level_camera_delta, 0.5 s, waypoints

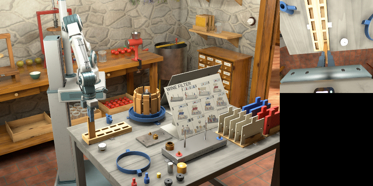R -275 747 1528, -1 100 0, 54 0 -84, 7. Base. Camera 882, -1 37 93, 100 2 0

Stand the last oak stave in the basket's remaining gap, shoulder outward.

R503441503500500500493 B500500500
